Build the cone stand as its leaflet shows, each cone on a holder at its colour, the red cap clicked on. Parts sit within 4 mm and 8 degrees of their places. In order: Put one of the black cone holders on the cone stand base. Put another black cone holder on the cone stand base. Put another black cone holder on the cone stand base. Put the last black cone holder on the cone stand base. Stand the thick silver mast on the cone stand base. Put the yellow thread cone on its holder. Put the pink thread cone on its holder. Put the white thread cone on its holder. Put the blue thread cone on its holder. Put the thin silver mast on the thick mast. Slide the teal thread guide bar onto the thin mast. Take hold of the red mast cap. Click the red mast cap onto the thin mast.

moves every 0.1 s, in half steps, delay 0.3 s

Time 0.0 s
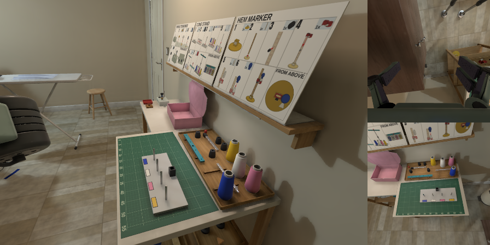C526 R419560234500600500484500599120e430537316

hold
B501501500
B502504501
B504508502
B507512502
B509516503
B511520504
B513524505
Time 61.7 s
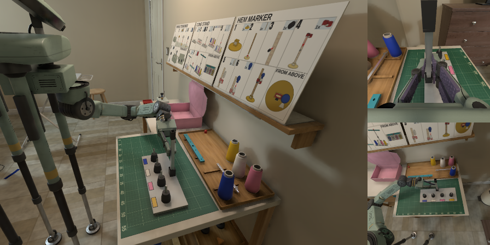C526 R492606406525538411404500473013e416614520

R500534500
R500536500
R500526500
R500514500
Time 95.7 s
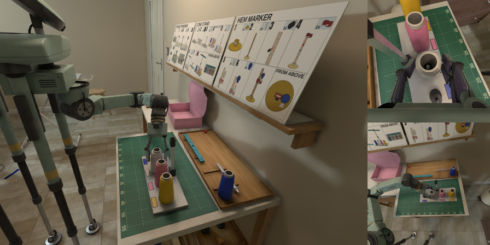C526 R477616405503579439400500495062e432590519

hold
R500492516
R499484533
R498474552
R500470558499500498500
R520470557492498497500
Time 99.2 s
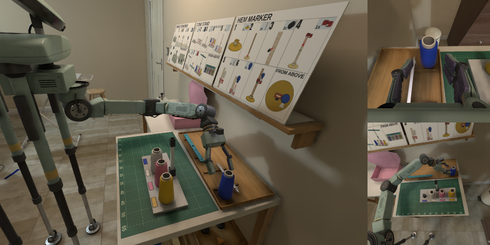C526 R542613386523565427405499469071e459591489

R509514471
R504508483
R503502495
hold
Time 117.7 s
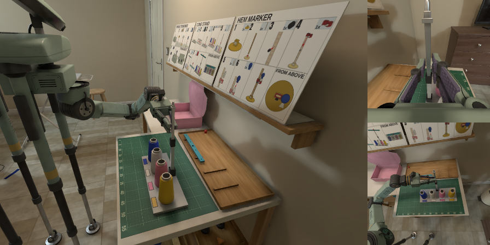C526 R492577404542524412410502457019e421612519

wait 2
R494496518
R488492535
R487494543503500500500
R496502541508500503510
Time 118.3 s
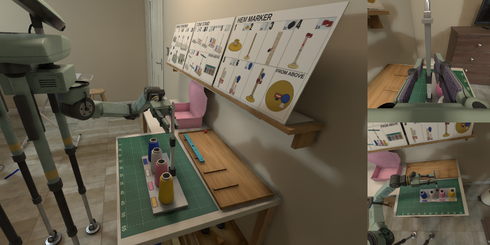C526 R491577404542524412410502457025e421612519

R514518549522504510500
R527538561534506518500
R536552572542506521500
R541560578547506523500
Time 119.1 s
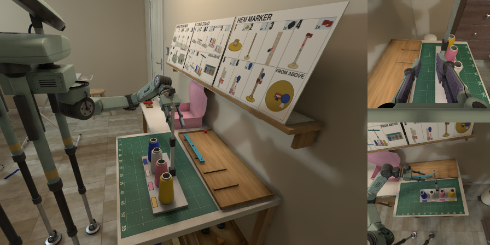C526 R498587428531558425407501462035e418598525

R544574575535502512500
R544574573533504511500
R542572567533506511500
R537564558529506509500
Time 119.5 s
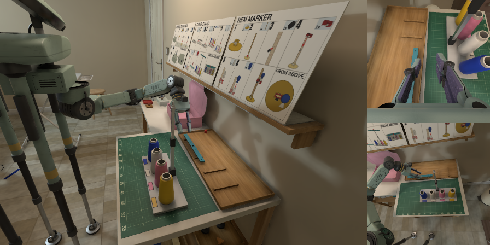C526 R507602445522579442407499463035e422588525

R527548540524506506500
R517530525515504503500
R509516511508502501500
R504506505
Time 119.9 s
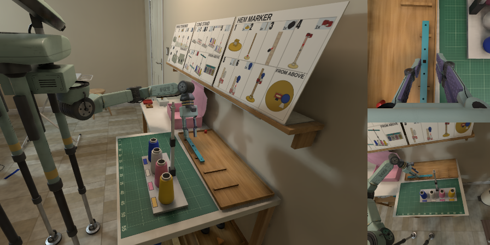C526 R515616458513590459405499468035e428583522

R501502502
hold
hold
hold
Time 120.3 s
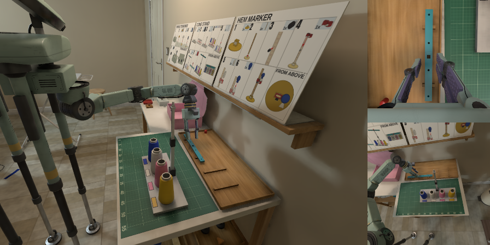C526 R517619460511593464405500469035e430582521

hold
R498516504
R497532508
R497536508
R498530504
R500526500
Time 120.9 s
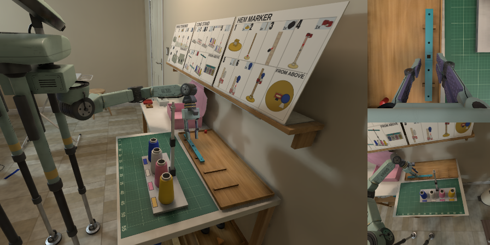C526 R517620461512593464405500469035e430583521

R500522500
R500514500
hold
hold
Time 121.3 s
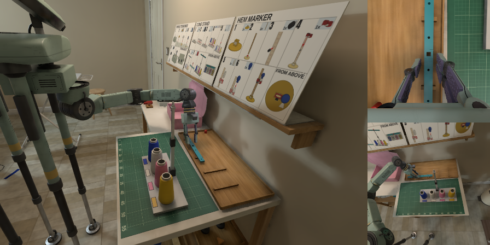C526 R516627462512593464405500469035e428586522

R500500500500502500465
hold
hold
hold
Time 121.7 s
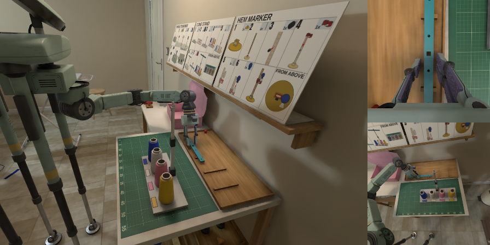C526 R516629462512593464405500469035e428587522

hold
hold
hold
hold
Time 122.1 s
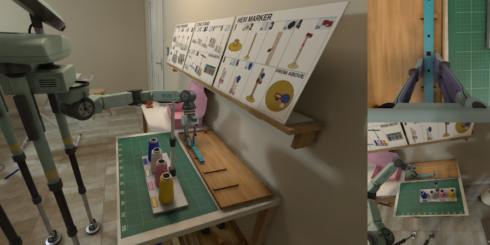C526 R516629462511593464405500470022e428587522

hold
hold
R500480500
R500460497502498499500
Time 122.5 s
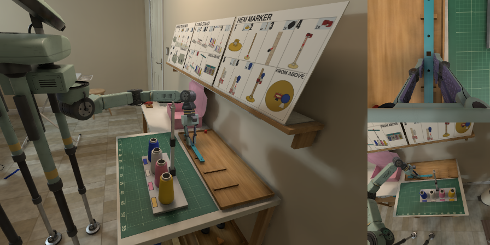C526 R516629462511593464405500470021e428587522

R495442485506494498500
R492438470510490494500
R492424454515486487500e510448496
R490414443518482484500
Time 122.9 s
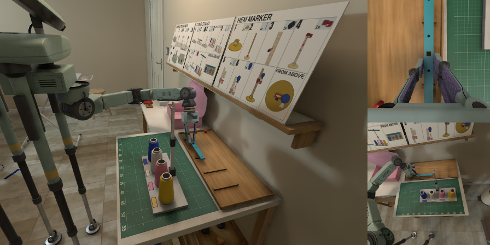C526 R516623461512593465405501469021e429585522

R486406435517480483500
R486406432517482483500
R489406435517482483500
R489406435514484485500
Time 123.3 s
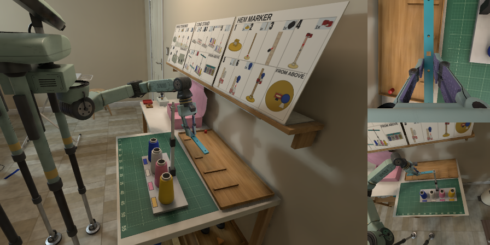C526 R514607451524594478410513459021e431574521

R492404436511488488500
R494402439506494489500
R493400440499500493500
R489400441492506499500
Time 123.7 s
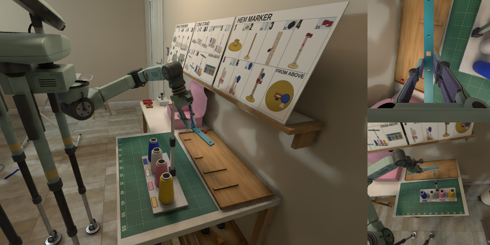C526 R511587438537593492418528451021e436556514

R481400442484512506500
R476404442478518511500
R466410442475522517500e523496469
R455416441473524521500
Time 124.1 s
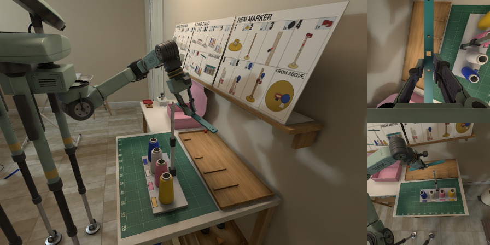C526 R509566425539591489418530451021e440543504

R442440445480522523500
R437464452488518523500
R450486467496512517500
R470496484498506510500
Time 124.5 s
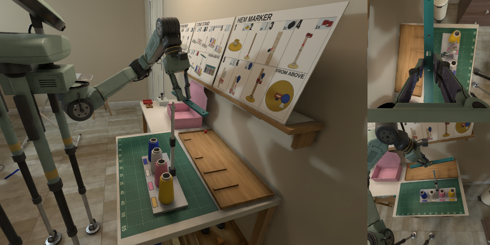C526 R501547413525592468409511461021e444540497

R485502495500504506500
R493502498
hold
hold
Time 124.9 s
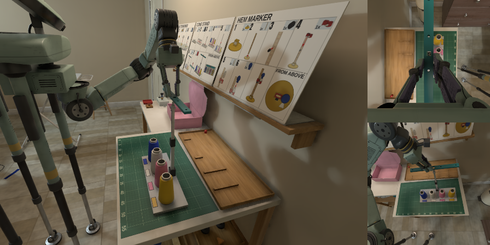C526 R492544407513592464405500468021e447539494

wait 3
R499506498
R500514497
R500518497
R500518500
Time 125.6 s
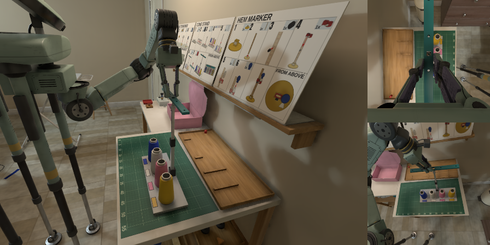C526 R491545407512593464405500468021e447539493

hold
hold
hold
hold
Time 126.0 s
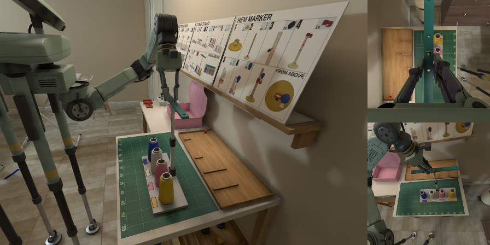C526 R491548406512593464405500468021e447541494

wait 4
R500506500
R500512500
R500514500
R500514500
R502516499
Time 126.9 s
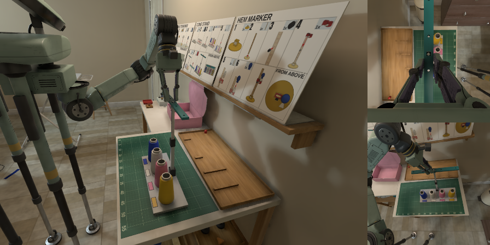C526 R491549406512593464405500468021e447541495

hold
R503514500504500502500
hold
hold
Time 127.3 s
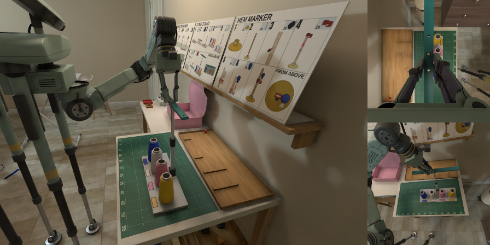C526 R491549406513592463405500468021e447542496

R500506500
R501496502
R502494499
R502494499
hold
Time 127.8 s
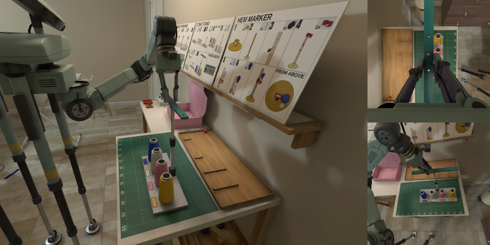C526 R491549407513592464405500468021e447542496

hold
hold
R500504500
R500506500
R500508500
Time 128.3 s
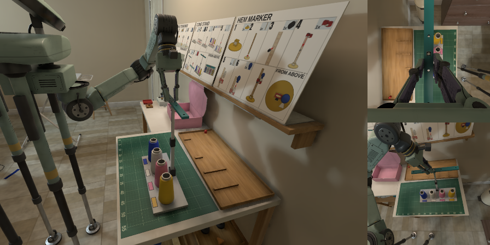C526 R491548406512593464405500468021e447541495

R500508500
R500510500
R500508500
R500506500
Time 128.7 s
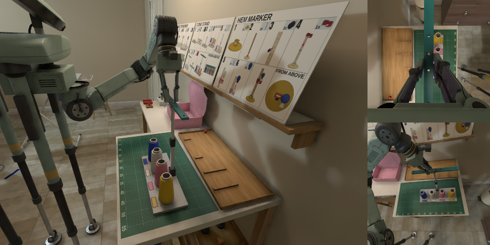C526 R491549406512593464405500468021e447541495

R500502500
hold
hold
R500500500500500500516
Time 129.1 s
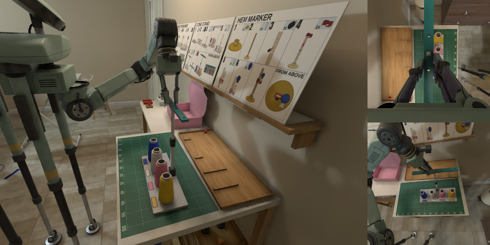C526 R491551406512593464405500468021e447542496

hold
hold
hold
hold
hold
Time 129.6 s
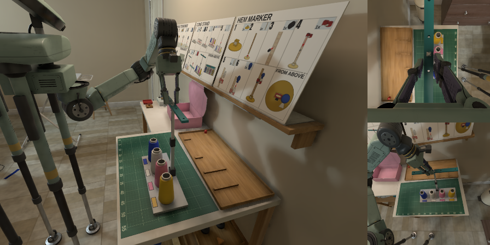C526 R491551406512593464405500468028e447542496

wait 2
R500482500
R501464502
R501462507499496498500
R503474519496492498500
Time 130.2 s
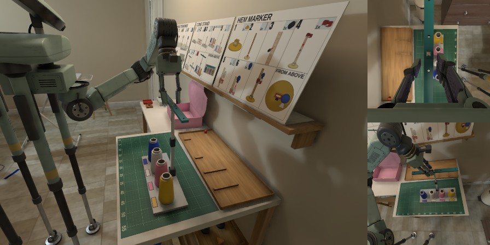C526 R491551406512593464405500468037e447542496

R509486547489482499500
R515492575482472497493
R516498595477464498500
R517504605477458501500
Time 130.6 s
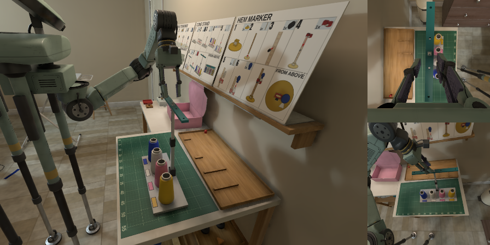C526 R492545408514592464406500466037e446539495

R522520605483452504500e441544570
R524534601488446505500
R526552594495442504500
R525564590501440504500
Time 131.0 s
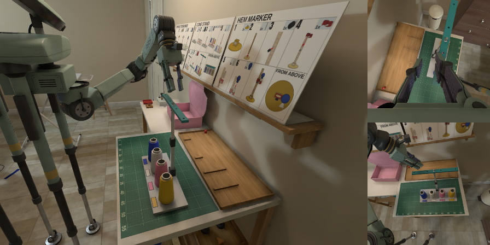C526 R495544427525586455418494444030e435546510

R524574580504440505500
R525578574508440503500
R525582568511442501500
R524582564511442501500
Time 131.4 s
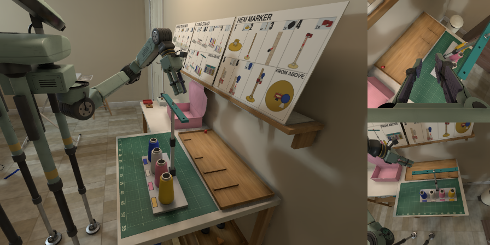C526 R500554447539585464447489416030e422552521

R525584563511440501500e486488502
R527580561513442499500e500486494
R530578559513440499500e512484490
R530574556511442498500e525484483
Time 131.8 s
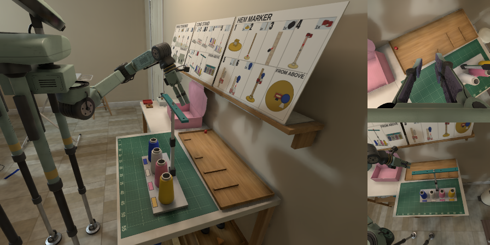C526 R506571462548587489488494401030e414551525

R533572556513440497500e537488479
R533566553513440494500
R536562551512440492500
R539558548512440492500
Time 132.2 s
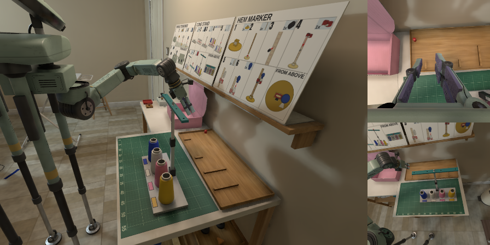C526 R512588474547587516530502405030e416548523

R542554546510442494500
R548554543509442492500
R558558542509442489500
R565560541508442488500
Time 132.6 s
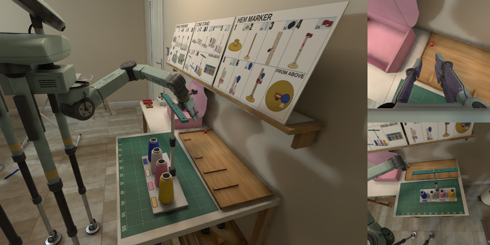C526 R519601485538582542568506427030e426548517

R566554533506452489500
R558544524503466492500
R542528511502480493500
R525514505502490496500
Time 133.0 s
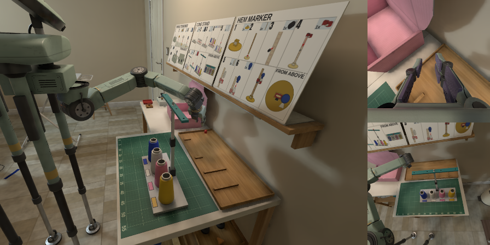C526 R531614495521577560592504462030e443555507

R513506499
R506502500499500498500
hold
R502500499
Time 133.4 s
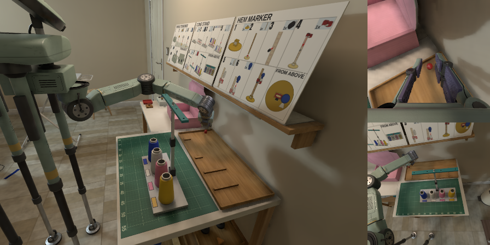C526 R540620498513575565598501479030e452562499

hold
hold
hold
R497512500491500502500
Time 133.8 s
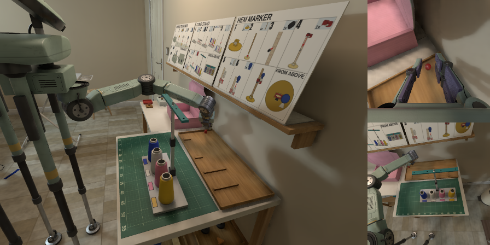C526 R540620499514575564598500479030e452562499

R497524500484500503500
R497528503481500503500
R500526503483500504500
R501522502483500504500
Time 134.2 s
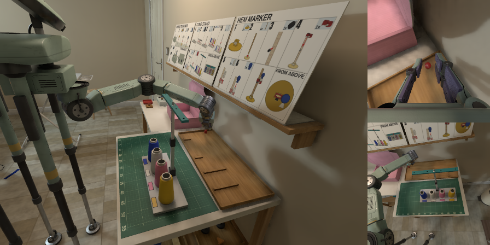C526 R540622498513578561598500479030e452563499

R500520500486500502500
R498512501493500501500
R500504500
hold
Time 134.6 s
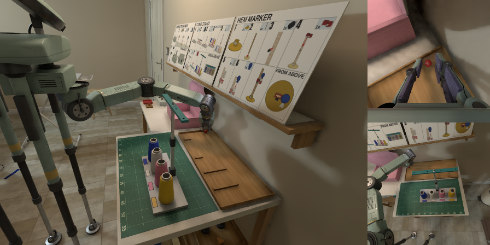C526 R540627499511585551598500479030e451566501

R500500500500500500470
hold
hold
hold
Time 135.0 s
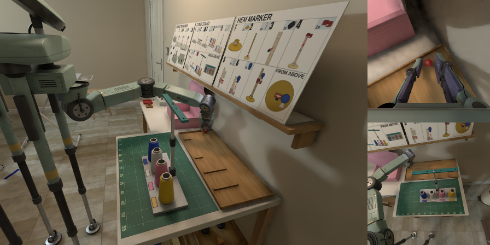C526 R540628499510586549598500479030e450567502

hold
hold
hold
hold
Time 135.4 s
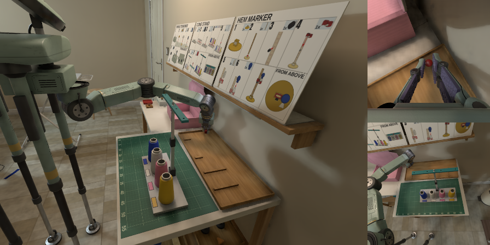C526 R540628499510586549598500479016e450567502

hold
hold
R500486500
R497472497500502500500
R482470489501510502500
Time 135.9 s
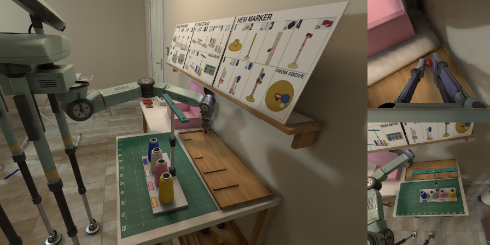C526 R540628499510586549598500479016e450567502

R466478479504518502500
R448482468508528501500
R435480459508536501500
R420474448508542503500
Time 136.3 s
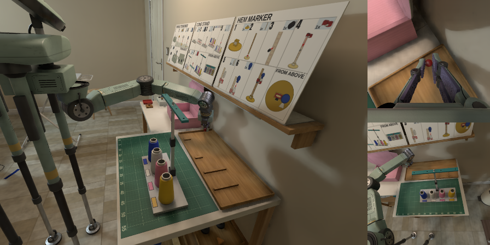C526 R538624497513586549597501474016e449564503

R419466443510546505500
R423452439505546506500
R436438439498542507500
R449424438494540508500
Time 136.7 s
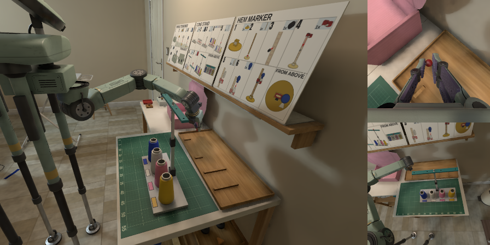C526 R523619488526583550586503449016e439558512

R462416441492536507500
R473410441488532505500
R480404443485530505500
R486404444483528504500e489488502
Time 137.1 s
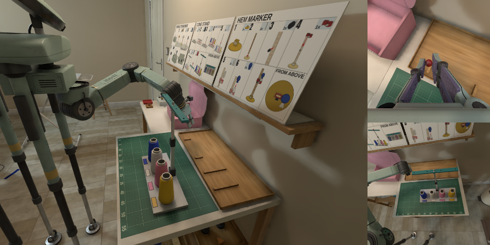C526 R511605475537584540567506426016e428549517

R488404444483528502500e494492500
R490404440486534499500e500490494
R492408436489538499500e506490492
R493410431492542497500
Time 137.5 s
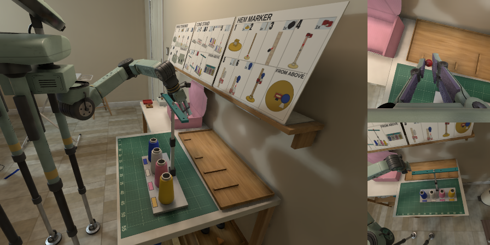C526 R506585463542588522549499413016e423544518

R494416426495548497500
R496424422498554494500
R496434419502558493500
R497446420506558495500
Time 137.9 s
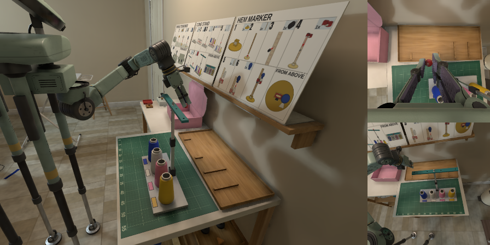C526 R504566450547588503522492403016e424542516

R497452420509560495500
R493458419509558495500
R486460414506558495500
R475466408505558496500e547502457
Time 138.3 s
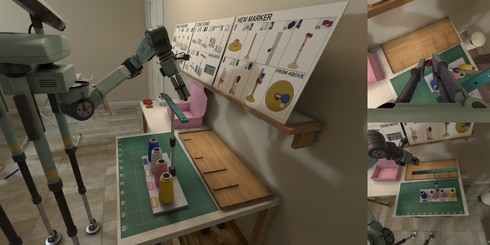C526 R503552433547587486481495402016e430540511

R466470405503554497500e546502452
R463480418502542499500
R465488432500530500500
R476494457497516500500
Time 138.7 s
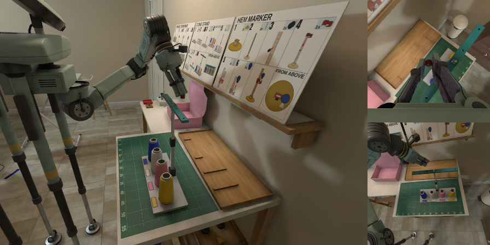C526 R500545414541587471442500419016e439539502

R485498476497508500500
R493500492
R497500497498502501500
hold
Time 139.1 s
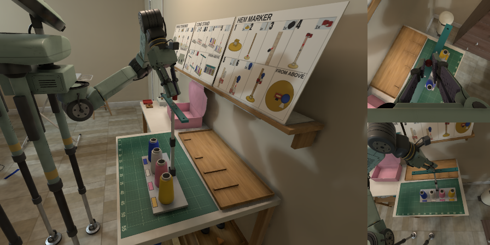C526 R493542402535586464428501431016e445538495

hold
R500500500
hold
hold
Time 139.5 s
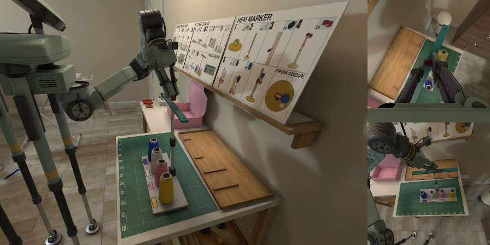C526 R493542401534586463427500432016e445539495

R498508501502500499500
R498514501
R498518501
R498518501
R500512500
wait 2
